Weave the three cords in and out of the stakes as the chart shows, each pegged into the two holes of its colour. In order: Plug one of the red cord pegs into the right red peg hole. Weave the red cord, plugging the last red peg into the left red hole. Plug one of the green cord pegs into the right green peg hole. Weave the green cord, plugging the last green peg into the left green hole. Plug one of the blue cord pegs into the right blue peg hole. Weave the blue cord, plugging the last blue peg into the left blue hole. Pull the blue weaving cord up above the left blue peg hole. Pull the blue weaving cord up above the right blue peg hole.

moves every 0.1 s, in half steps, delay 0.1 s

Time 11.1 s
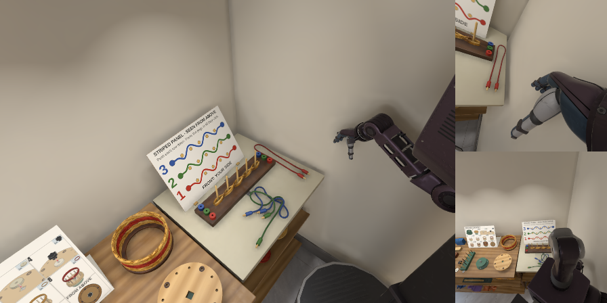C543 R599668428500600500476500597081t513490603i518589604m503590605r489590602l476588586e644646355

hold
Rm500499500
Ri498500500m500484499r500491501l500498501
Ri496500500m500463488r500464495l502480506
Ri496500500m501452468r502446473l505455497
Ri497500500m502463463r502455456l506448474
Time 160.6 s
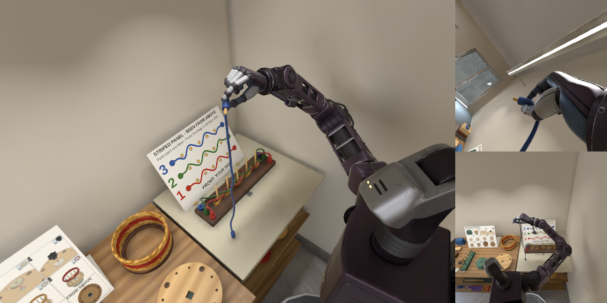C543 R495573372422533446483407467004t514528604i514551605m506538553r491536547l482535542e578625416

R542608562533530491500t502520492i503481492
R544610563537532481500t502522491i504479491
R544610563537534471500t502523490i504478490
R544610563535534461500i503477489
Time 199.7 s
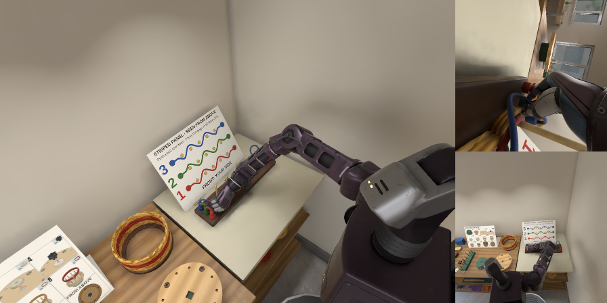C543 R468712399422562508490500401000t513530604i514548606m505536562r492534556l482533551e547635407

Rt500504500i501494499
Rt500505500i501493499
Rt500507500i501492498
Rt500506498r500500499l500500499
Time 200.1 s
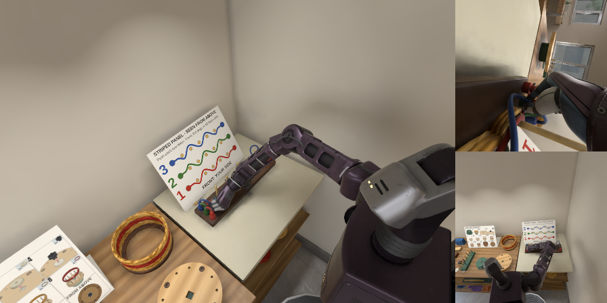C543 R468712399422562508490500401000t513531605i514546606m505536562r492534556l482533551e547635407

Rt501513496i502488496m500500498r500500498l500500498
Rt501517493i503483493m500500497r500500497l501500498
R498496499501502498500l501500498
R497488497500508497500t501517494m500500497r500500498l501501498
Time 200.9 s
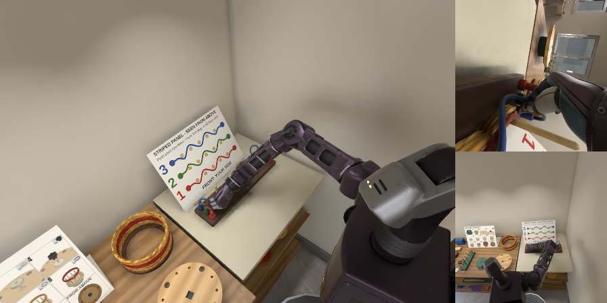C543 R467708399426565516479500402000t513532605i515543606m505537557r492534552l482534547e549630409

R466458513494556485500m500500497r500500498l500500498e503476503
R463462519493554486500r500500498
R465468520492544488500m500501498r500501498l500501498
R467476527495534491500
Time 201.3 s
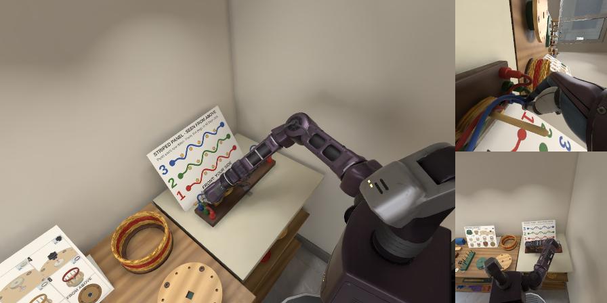C543 R462700402442572537446500416000t513532605i515543606m505537554r492534549l482533545e550626410

R469480524497524495500m500501499r500501499e485506493
R475486521497516497500r500501499l500501499e491508495
R485492511498510499500e493504496
Re494500498
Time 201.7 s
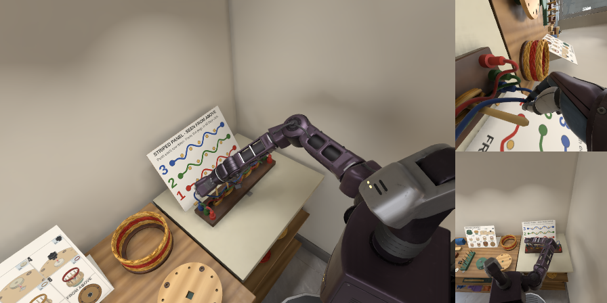C543 R456697408453577544431500428000t513532605i515543606m505538553r492535548l482535543e548627409

Rr499501499
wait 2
Rt500513495i501488495r500500501l500500501
Rt500502498i500500499m500499504r500499503l501498502
Rt500488499i499514500m500498507r501498507l500499504
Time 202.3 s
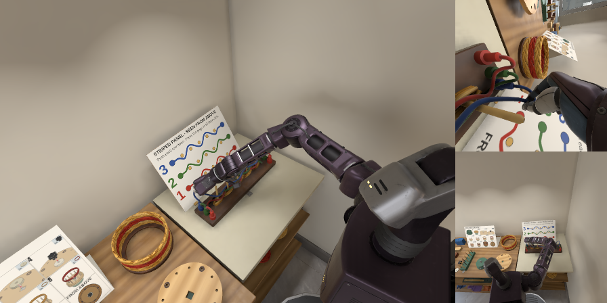C543 R455696409454577545430500429000t513532605i514543605m505538553r491536547l482535543e547627408

Rt500484499i499519500m500500506r500499505l500499504
Rt500483500i498520500m500500505l500499503
Rt500491500i499510500m500500504r500500502l500500502
Rt500497500i499505500
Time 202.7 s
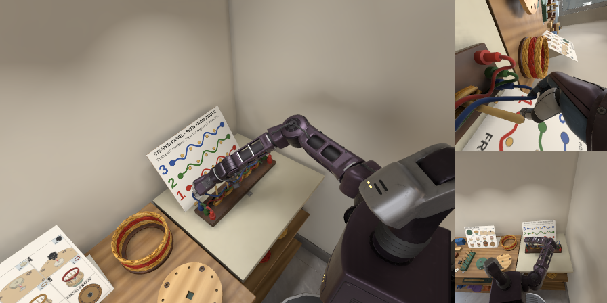C543 R455696409454577545430500429017t513519605i513559605m506537560r491534553l482534547e547627408

Rr500500502l500500501
Rl500500501
Rr500500501
Rl501500501
hold
R501496498e502502501
R501492498l500499501e506498502
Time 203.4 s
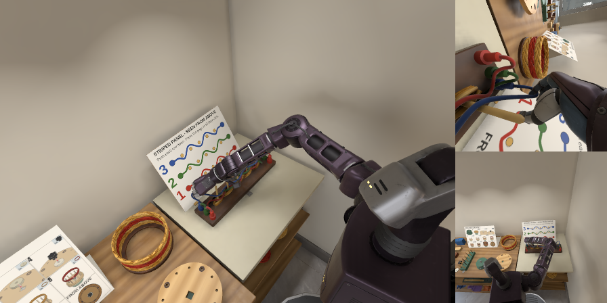C543 R455696409454577545430500429022t513516605i512564605m506536563r492534555l482534549e547627408

R503482500i500500499e507492504
R506468499e515488507
R514450496e530484514
R522434490500498500500e541478516
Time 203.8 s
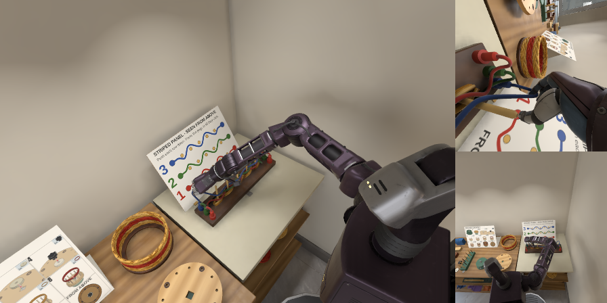C543 R456693409454577545430500429021t513516605i513562605m506536563r492534555l482533550e549625409

R535426480502492501500i499501501
R551428467502486501500
R571444453502480504500
R586462441502476504500e581480516
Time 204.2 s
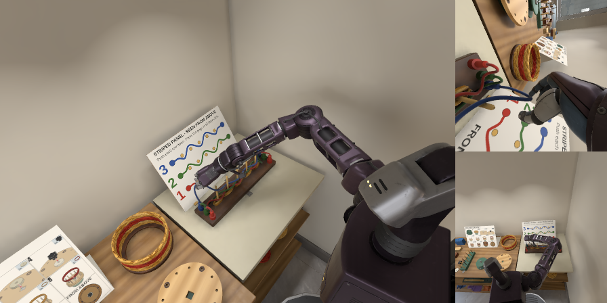C543 R462680406452576544433500426022t513516605i512563605m506536563r492534555l482533550e559620413

R593478432502474504500i500499500e586490512
R597490427503474503500e584500508
R596498426502476501500e584506505
R593502429502476501500e578508500
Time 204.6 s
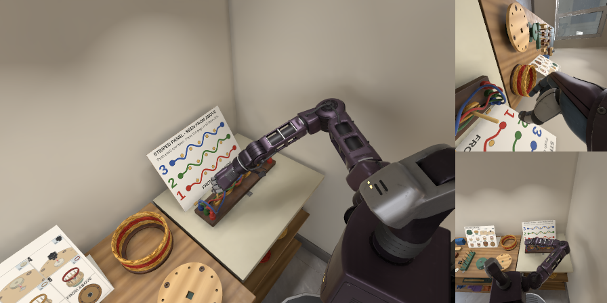C543 R479674394443573537446500416021t513516605i512563605m506536563r492534555l482533550e575618415

R577504439500480503500e567506498
R556502455500484503500e549506497
R532502472500490500500
R514502486
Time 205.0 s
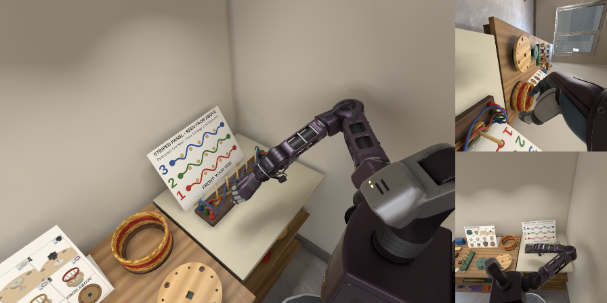C543 R495674383437572529458500409021t513516605i512563605m506536563r492534555l482533550e588620415

hold
hold
hold
hold
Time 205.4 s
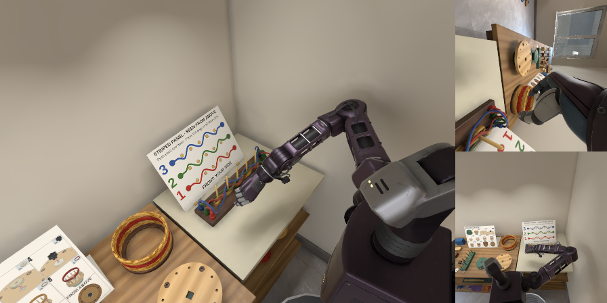C543 R497675382437572528460500408021t513516605i512563605m506536563r492534555l482533550e590620415

R501500514500506497500t500505500i500495500
R503498537497512495500e518506497
R507496573493522489500t500505500i500495500
R509494601492530485500i501497499
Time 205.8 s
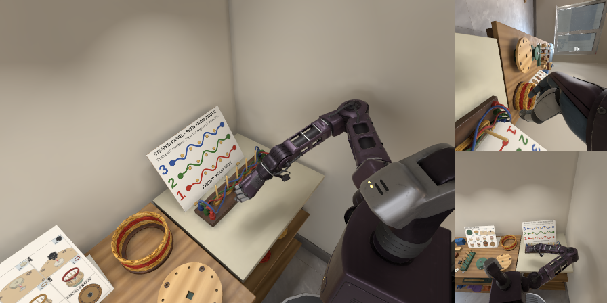C543 R497674387440574530455500411016t513520605i512559605m506536563r492534555l482533550e591620415

R509492623489536483500t500507498i501492498m500500498r500500499l501500499
R512492632488540480500t500502500i500497500m500500499r500499500l501500500
R513492634488540480500t500505499i500494499m500500499r500500499l500500499
R516496633488540480500t500498501i500503501m500500501r500500501l500500501
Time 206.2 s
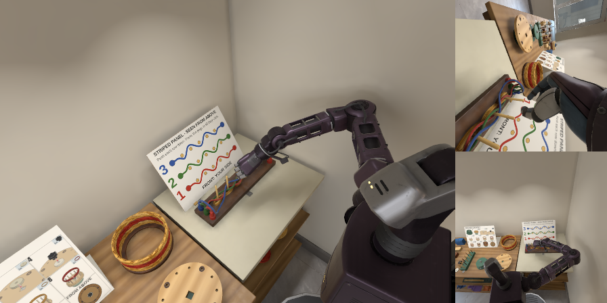C543 R500674411458583536435500424008t513524604i513554605m506536561r492534555l482533550e596620414

R527504630488542480500i500503501e492492501
R538514626488542480500e487494503
R549522622490542478500e485496503
R555530619490542478500t500499500
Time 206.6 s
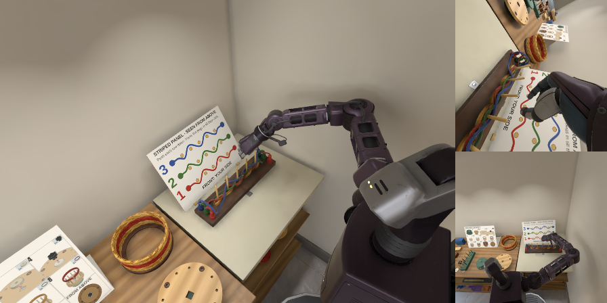C543 R506675437480591537417504445011t513523605i513556606m506536562r492534556l482533551e594619414

R553536615490540478500
R546542607490538481500
R526548587493532484500
R506552565496526486500
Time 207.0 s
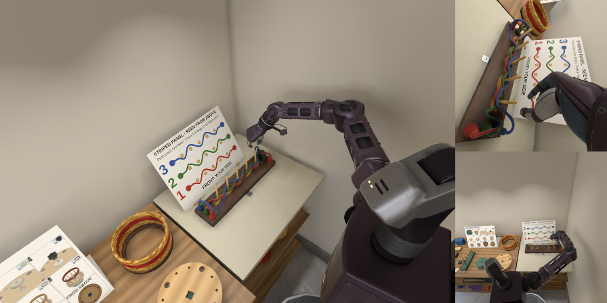C543 R517683460502595532406513468012t513522604i513556606m506536562r492534556l482533551e588620415

R492546540498516490500
R488536521499508494500
R491520505
R496508499501502498500
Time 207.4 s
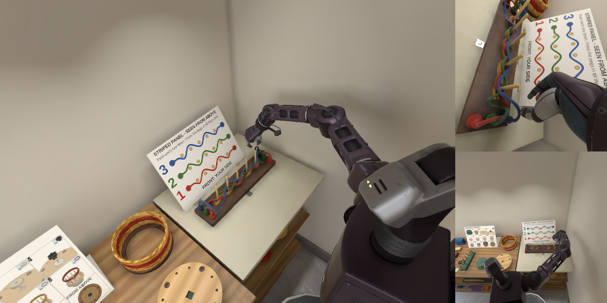C543 R516691467510595529404517477012t513522604i513556606m506536562r492534556l482533551e576625416

hold
hold
hold
R504506493497502500500
R506516487493504499500
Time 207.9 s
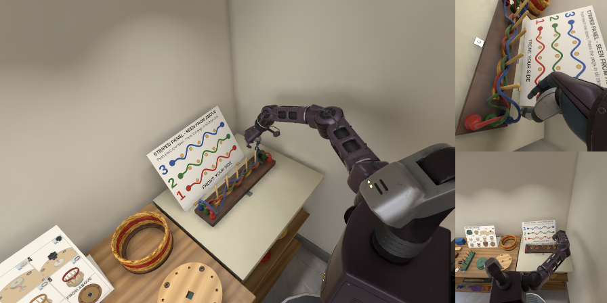C543 R516692467511595529404518477012t513522604i513556606m506536562r492534556l482533551e575626416

R508528481491506498500
R507536480488506498500
R507540485491506498500
R505536491
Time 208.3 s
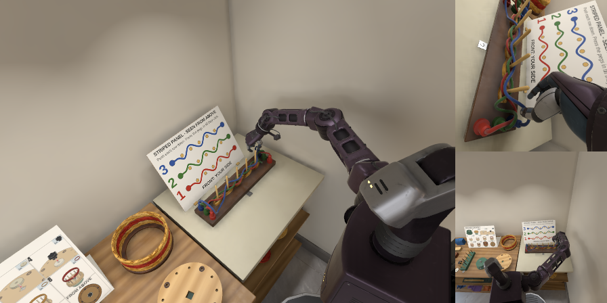C543 R517697465513597523404517480012t513522604i513556606m506536562r492534556l482533551e575628416

R504526495498502499500
R501514498
R500504500
R500500497
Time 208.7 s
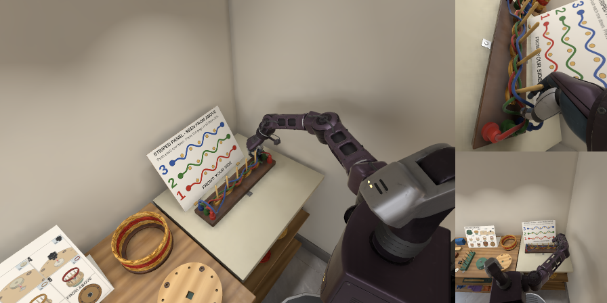C543 R518703464514597520403518481012t513522604i513556606m506536562r492534556l482533551e574631415

hold
hold
hold
Rt500505500i500494500
hold
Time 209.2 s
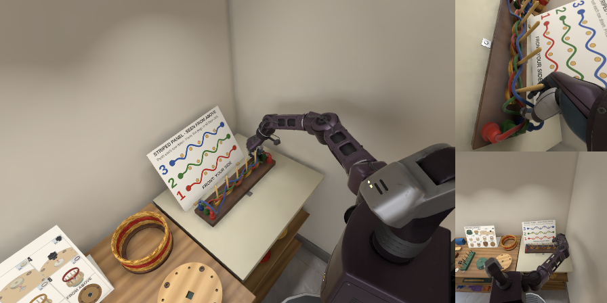C543 R518703464514597520403518481012t513522604i513556606m506536562r492534556l482533551e573631415

Rt500505500i500493500
Rt500505500i501493500
Rt500504500i501493500
Rt500504500i501493499
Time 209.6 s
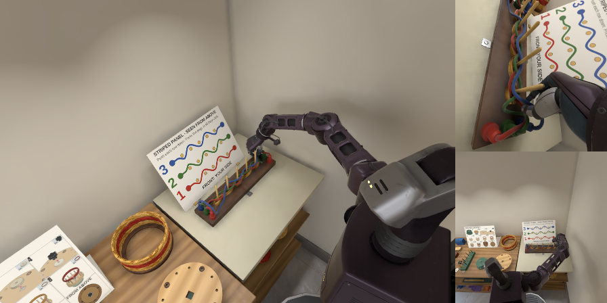C543 R518703464514597520403518481001t513528605i513548606m506536562r492534556l482533551e573631415

Rt500505500i501493498
Rt500506500i501493498
Rt500507499
Rt500506498i501495498l500500499
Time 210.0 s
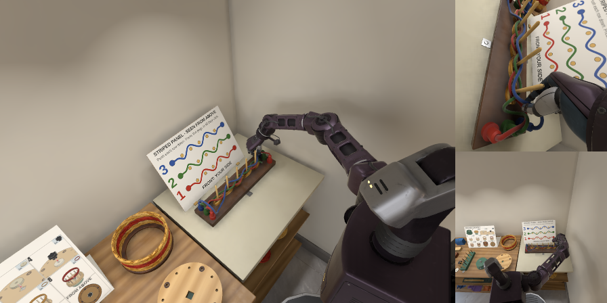C543 R518703464514597520403518481000t513530606i514545606m506536562r492534556l482533551e573631415

Rt501511496i502489496m500500499r500500498
Rt501516494i503485494m500500497l501500498
Ri502484494r500500497l501500498
Rm500500497l501500498
Rm500500497r500500498l501500498
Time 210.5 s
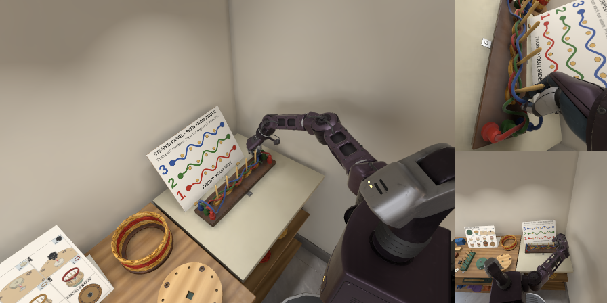C543 R518703464514597520403518481000t516531605i522542606m506536560r492534554l483533548e573631415

Ri494488495r500500498l500500498
R500500500500502503500i494489495m500500497r500500498l500500498
R498502506502508507500r500500498l500500498
R493506515507516511500t499517494i495489495m500500497r500500498
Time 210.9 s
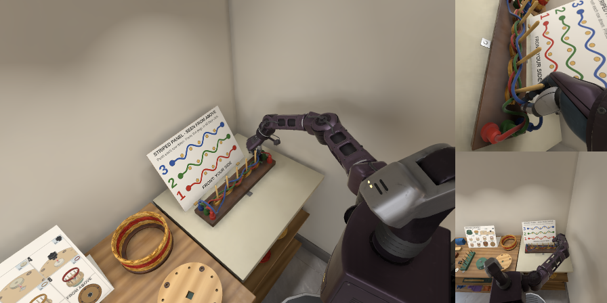C543 R517703464513597520403517482000t514529605i519542605m506536556r492534551l483533546e573632415

R491508524508524515500t501518494i500486494r500500498l500501498
R490510528510526516500r500500498
R490510531510524516500m500501499r500501498
R490508531511522515500m500501499l500501499
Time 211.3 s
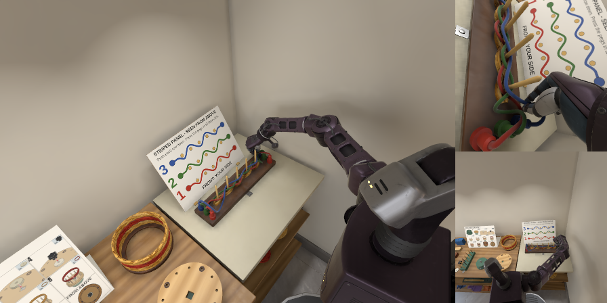C543 R515705469507597524400508498000t511530605i514543606m506536554r492534549l482533544e574634415

R493506533511520512500
R497504531511522512500m500501499r499501499
R501504533513524513500l500501499
R504502529513522513500
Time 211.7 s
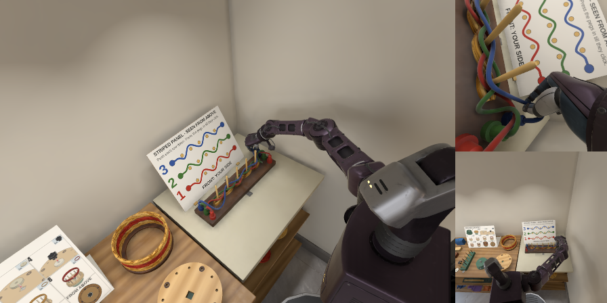C543 R514707476503595530401499513000t511530605i514543606m506538553r492535548l482534543e572637414

R504500524509518511500r500501499
R503500513505512507500
R502500504
hold
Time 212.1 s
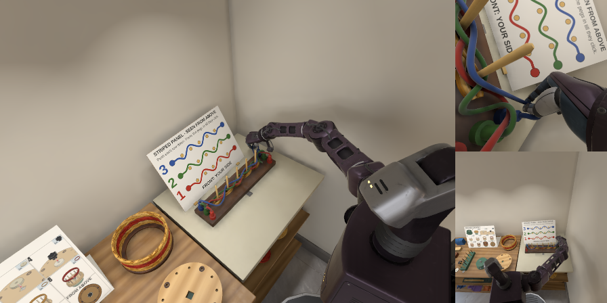C543 R515707481500594535403492524000t511530605i514543606m506538553r491536547l482535542e573639414

hold
hold
R502496501503502500500
R505496509504506501500
R509494518504510501500
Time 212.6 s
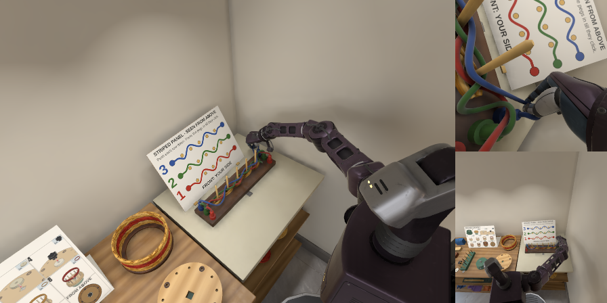C543 R515707482501593535403491525000t511530605i514543606m506538553r492536547l482535542e572639414

R512494523504514501500
R510494522506514499500
R507496516504510501500
hold
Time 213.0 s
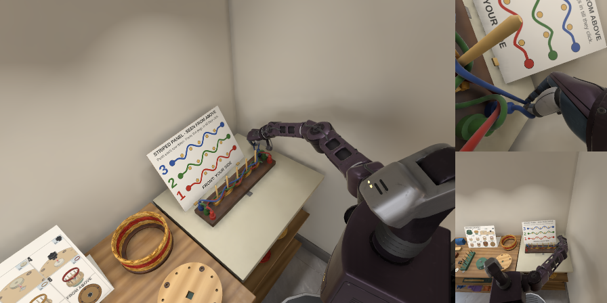C543 R517707487503592538406490532000t511530605i514543606m506538553r492536547l482535542e571639414

R503498503
hold
hold
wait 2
R500498497
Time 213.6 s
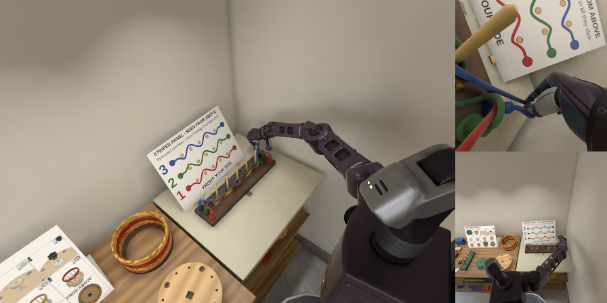C543 R517707487503592538406489534000t511530605i514543606m506538553r492536547l482535542e569640413

hold
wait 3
Rt502513496i502490496m500499501r500500501l500500501
Rt502500499i500503500m500499504l500499503
Rt501488500i498516500m500499508r500499505l501497505
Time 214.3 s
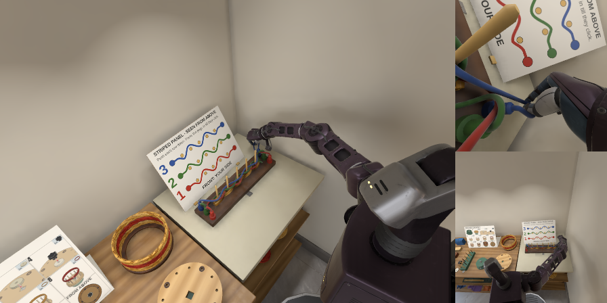C543 R517707487503592539406489534000t511531605i514544606m506538553r492536547l482535543e569640413

Rt501485500i498519500m500500507r500498507l500499504
Rt500484499i498517499m500500505l500499502
Rt500488499i500508500m500500503l500500501
Rt500492499i500502500r500500502l500500501
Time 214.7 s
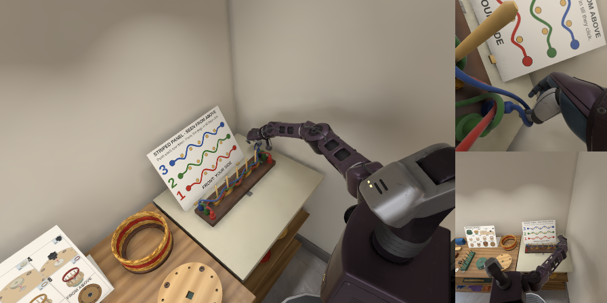C543 R517707488503592538406489534021t513516604i512562605m506537561r492534554l482533547e569640413

hold
Rt500498500l501500501
Rt499500500l501500501
R503494497t500502500l500500501
R504488498t499503500l500500501
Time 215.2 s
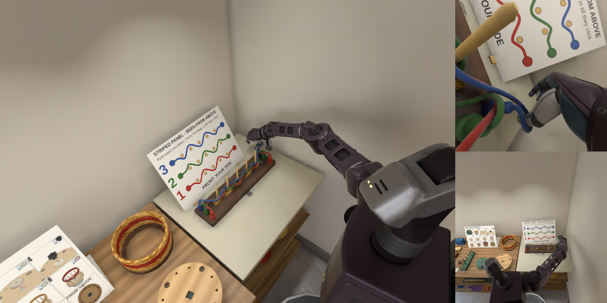C543 R517707488503592538406489533027t513511604i513563606m506537562r492534555l482533549e569640413

R505472497t500504500l500500501
R505454494
R506436487501496498500t499503500
R511424475501488496500
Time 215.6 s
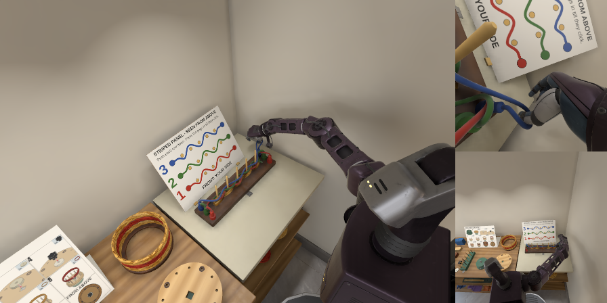C543 R517701487503592539406489533022t514515604i513563606m506537562r492534555l482533550e572636414

R513424453499472492500
R514430433500456487500e578456500
R511436415501442483500
R508442403503436481500t498500501
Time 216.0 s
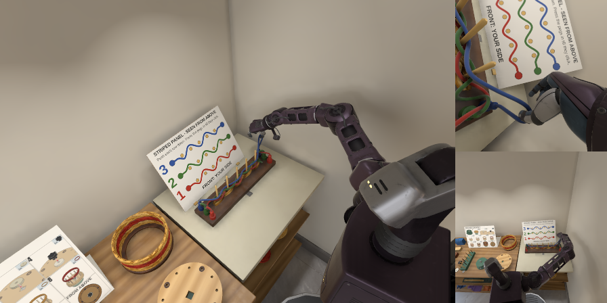C543 R520687478501592540401495513021t513517604i513563606m506537562r492534555l482533550e583623416

R500450388501436483500t499500501
R492456376504442485500
R486460371506448487500t501500500
R483462368506452487500
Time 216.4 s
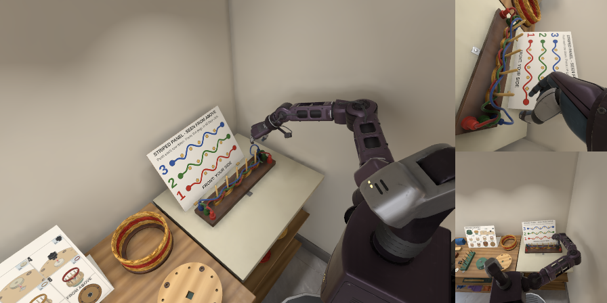C543 R519678457494591542404507472021t512517605i513563606m506537562r492534555l482533550e597619414

R481464370505456488500
R482468375506458490500
R484474395505464491500
R489480426502474494500
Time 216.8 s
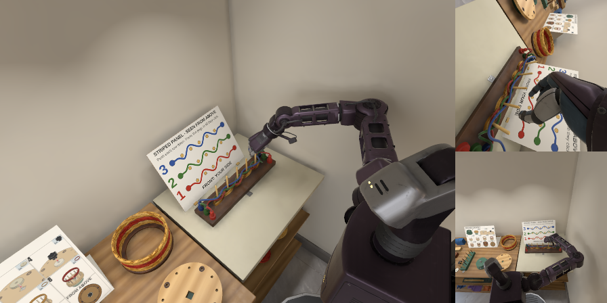C543 R516671432488589544417516446021t513516605i513563606m506537562r492534555l482533550e602618412

R493490458500486497500
R497496482
hold
hold
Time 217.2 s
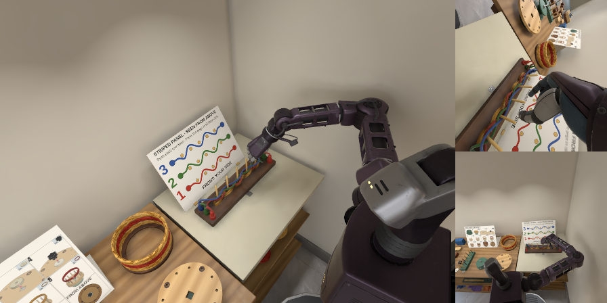C543 R515669425486589543422517439021t513516605i513563606m506537562r492534555l482533550e602618412

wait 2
R498500496
hold
R497498497
hold
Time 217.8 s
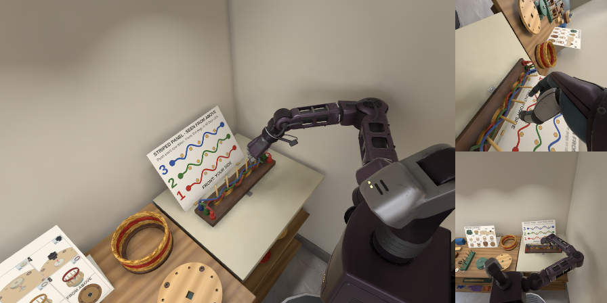C543 R515670425486589543422517439021t513516605i513563606m506537562r492534555l482533550e602618412

hold
R500500497
hold
hold
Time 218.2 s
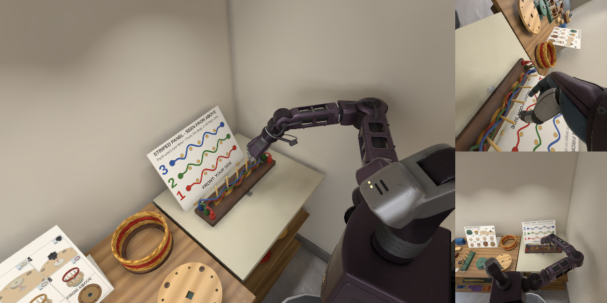C543 R515669425486589543422517439021t513516605i513563606m506537562r492534555l482533550e602617412

hold
hold
hold
hold
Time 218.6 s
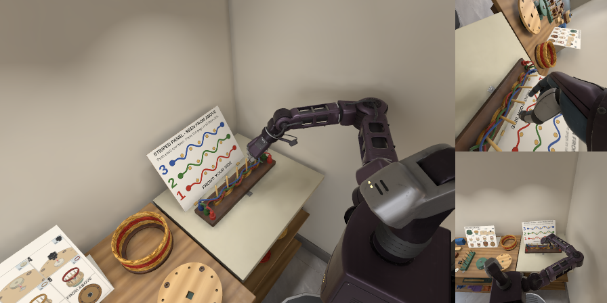C543 R515670425486589543422517439021t513516605i513563606m506537562r492534555l482533550e602617412

done
